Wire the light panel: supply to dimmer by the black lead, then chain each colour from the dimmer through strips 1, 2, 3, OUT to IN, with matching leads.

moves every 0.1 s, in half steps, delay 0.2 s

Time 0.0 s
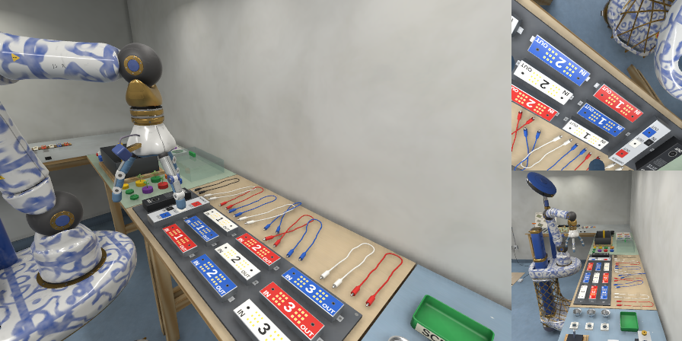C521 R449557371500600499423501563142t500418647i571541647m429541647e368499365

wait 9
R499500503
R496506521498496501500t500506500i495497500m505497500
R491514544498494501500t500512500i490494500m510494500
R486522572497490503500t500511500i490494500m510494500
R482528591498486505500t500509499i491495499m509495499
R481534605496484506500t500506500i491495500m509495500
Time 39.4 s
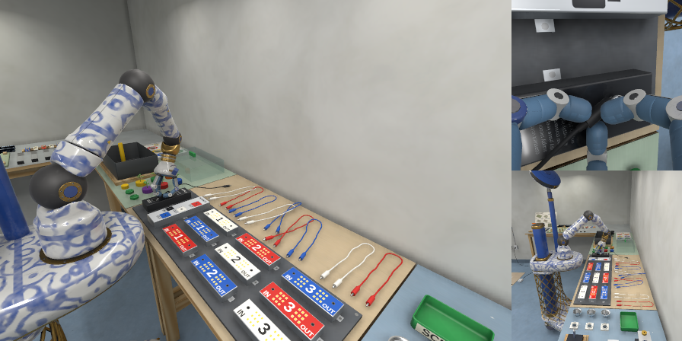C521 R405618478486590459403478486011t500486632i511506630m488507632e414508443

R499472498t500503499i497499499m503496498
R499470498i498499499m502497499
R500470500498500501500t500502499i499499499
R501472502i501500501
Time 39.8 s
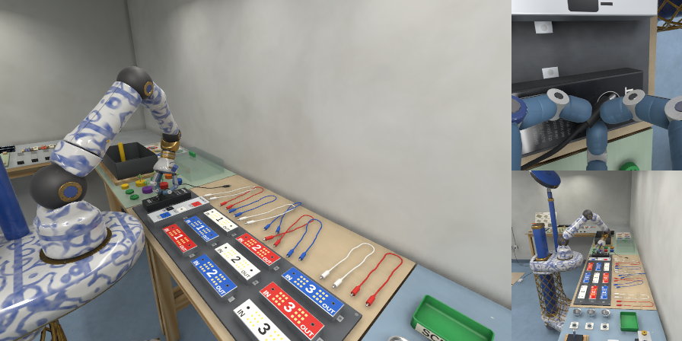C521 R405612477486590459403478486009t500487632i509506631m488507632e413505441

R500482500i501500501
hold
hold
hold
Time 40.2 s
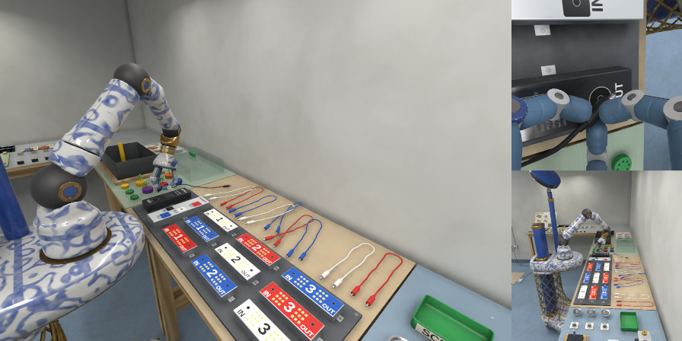C521 R405609478485590458403478486010t500487632i510505631m488507632e412503439

R500496500501510488500
R499492498504520474500
R497490497506530460500
R495490498508538450500
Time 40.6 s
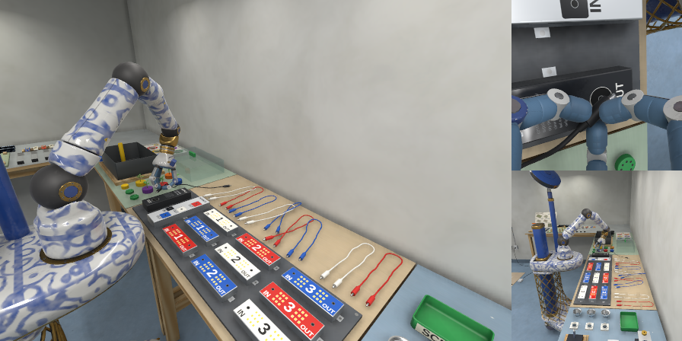C521 R405609478490591460401486493010t500487632i510505631m488507632e410501438

R494492496514544443500t500503498i499500499m503496498
R490494493517546440500
R487498491522548442500i498499498m504496497
R485502491527548442500t500504498m504495497
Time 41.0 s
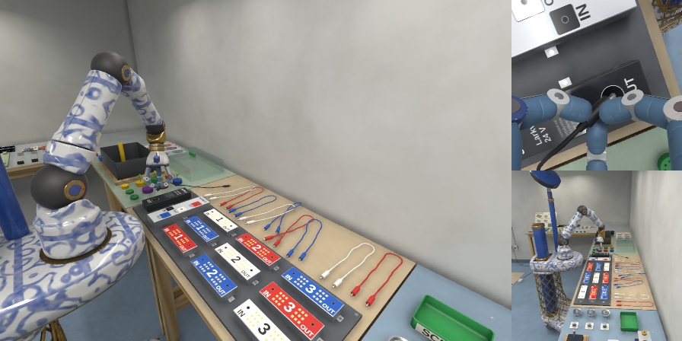C521 R405607477515594468405523523009t500487632i510505631m488507632e396495436

R486504489532548444500t500504497i497499498m504495496
R484504490533546446500i498499499
R486504489538546448500i499499500
R487506491541542449500
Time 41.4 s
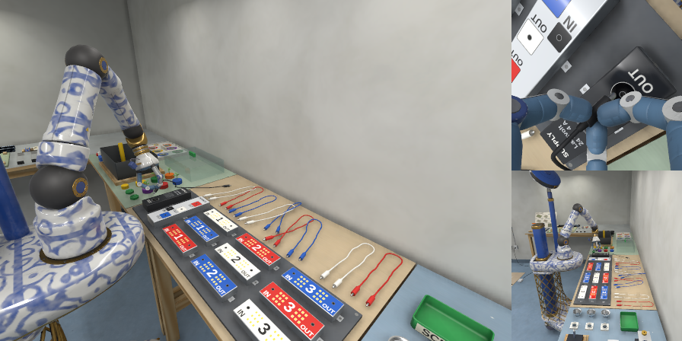C521 R402607476543588479434546559008t500487632i508505629m488507632e382493434

R487504491542538452500e425514503
R488506492540534458500
R491512495531524471500
R496518495519514483500
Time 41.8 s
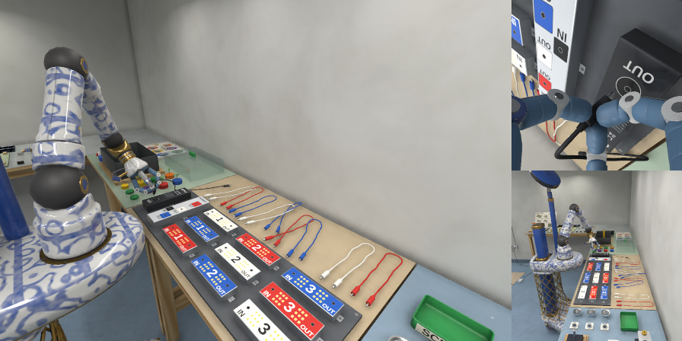C521 R400608474565575488469541586008t500487632i508504629m488507632e367495435

R499514498t500504498i501500501m503495497
Rt500503498i502501502m502495498
R500500500502500499500
hold
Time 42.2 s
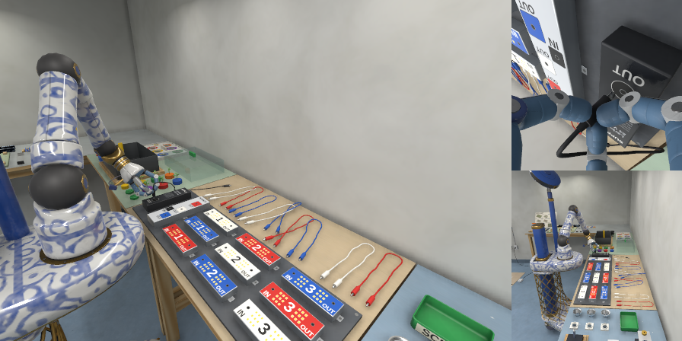C521 R400611474570571490477536591009t500487632i509505630m488507633e363498437

Ri501500500m503496497
hold
R497502503498500501500
R494506505496502502500
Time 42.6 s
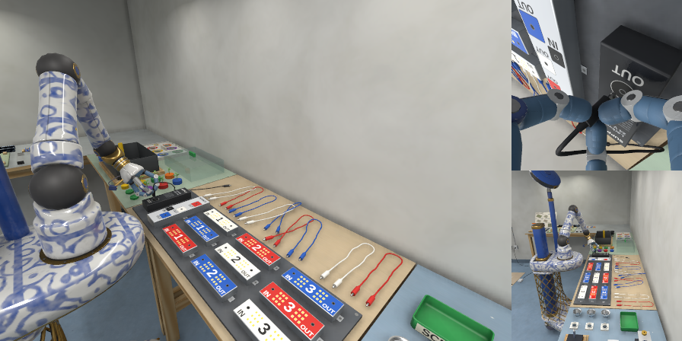C521 R400611474570570490477535591009t500487632i510505630m488507632e363498437

R496508506
R502508504
R505508502
R507506501
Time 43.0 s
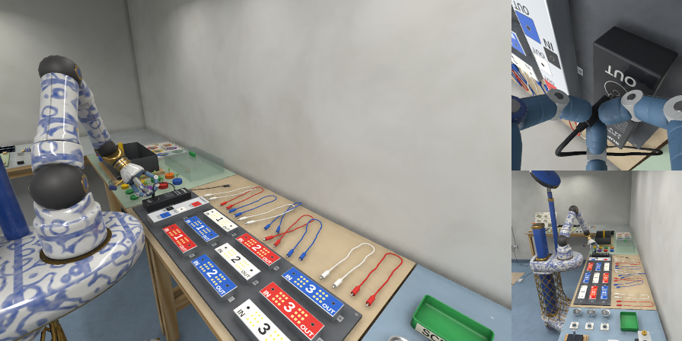C521 R399612475570571489478537590009t500487632i510505630m488507632e363500439

R508506503501500502500
R505506502
R501506502502498504500
R498506501501498508500
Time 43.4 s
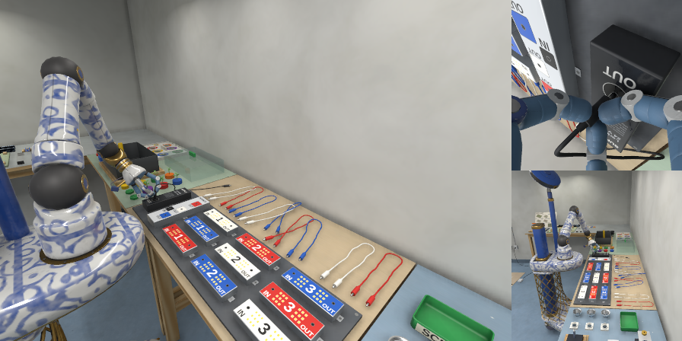C521 R400614475569571489478536590009t500487632i510505630m488507632e363500440

R500504500501500513500i499500500
R500504500502502514500t500504498i498499499
Ri497499499m504495497
hold
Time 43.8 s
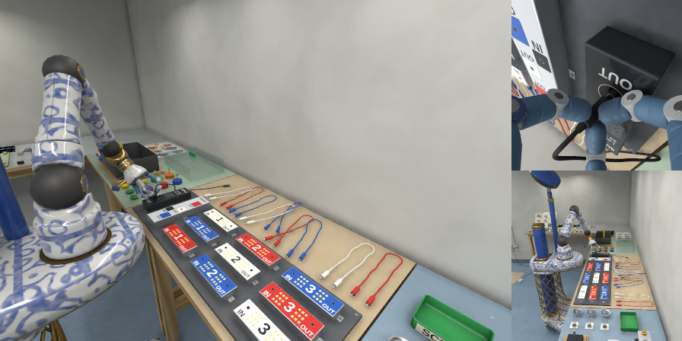C521 R400614476564576490475533591009t500486632i509505630m488506632e366498438

Rt500505497
Rm505496497
R498502501501498502500i499499499m506495496
R496502500500498504500t500506496i498499498m507495495
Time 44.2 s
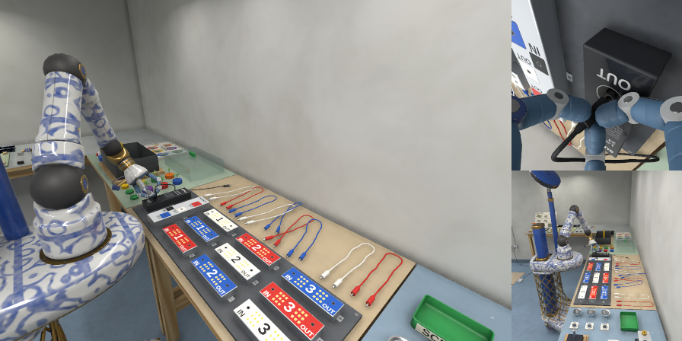C521 R400615476563577490475533591008t500486632i507504629m487506632e366498438

R496500500501500508500t500507496
R495502502501500508500
R495504502501500508500
hold
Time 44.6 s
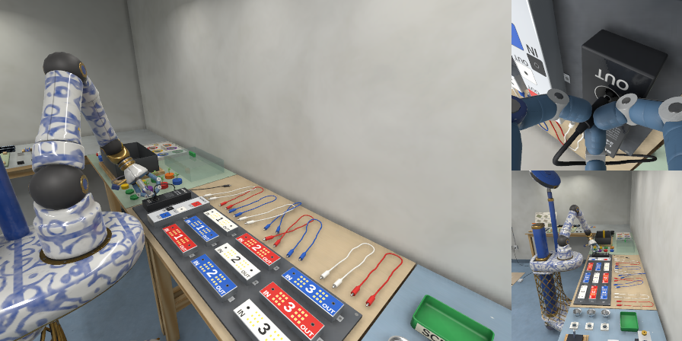C521 R399615476560580491473531591006t500487632i505503627m488506632e368497437

R500506500
R502508499
hold
R502506499
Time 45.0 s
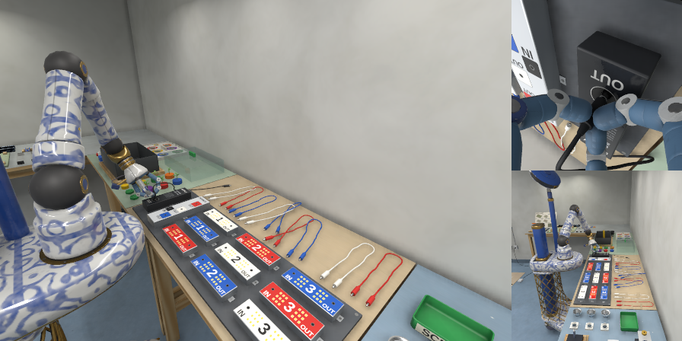C521 R399615476558581491472530591006t500487632i505503627m488507632e368497437

hold
hold
R500502500t500505497m505495497
R500498500500500504500t500502499m502498499
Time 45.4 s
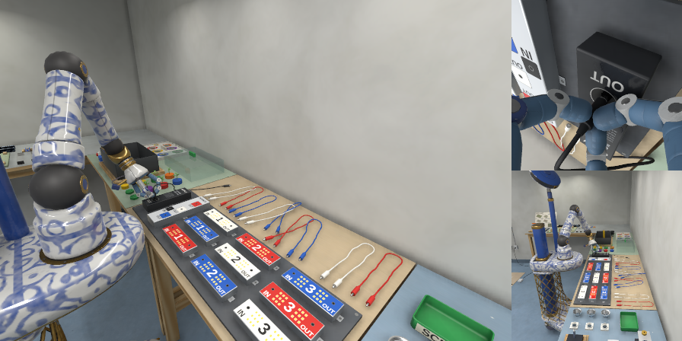C521 R399615476558581491472530591006t500487632i505503627m488507632e368497437

R502488499503500525500t500499500m499500500
R504478498508500547500t500498500i501501500m499501500
R508474499510500561500i502501500m498501499
R511478500509500564500t500497499i503502500m498501499
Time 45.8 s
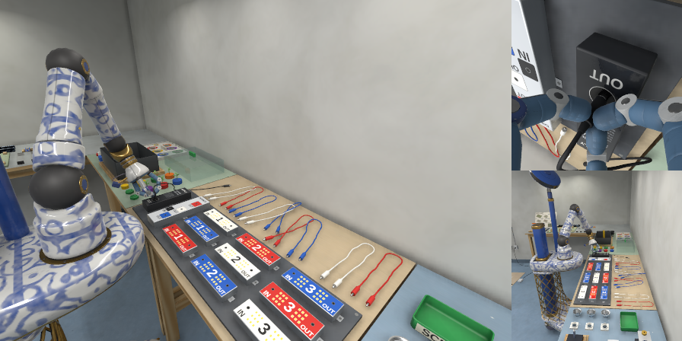C521 R399614476544589493468523592008t500486632i505503627m487507632e376492432

R512484501509500559500t500496500i508504502m497502500
R510490502510500551500t500503501i503502506m502499501
R505494502506500532500t500505501m503498501
hold
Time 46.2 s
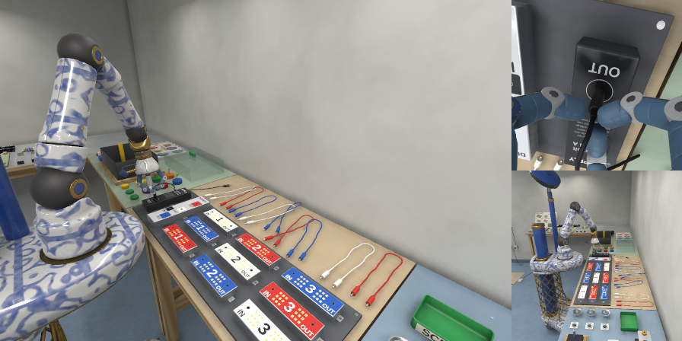C521 R400611476505600499462503593015t500483632i511506629m485509632e392487423

Rt500505500i496498501m504498500
R500500500t500505500i496497500m505498500
Rt500505500i495497500m505498500
Rt500505500i495497500m504497500
